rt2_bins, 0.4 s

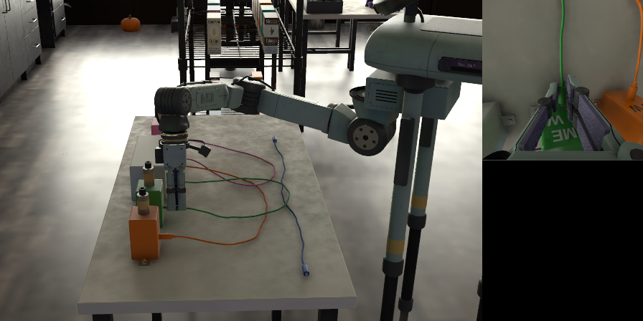R 575 430 51, -11 19 -98, -49 84 22, 11. Base. Camera -204 1655 793, 41 -82 -40, -90 -44 0

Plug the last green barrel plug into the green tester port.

0 134 131 128 128 128 128 254 128 128 128
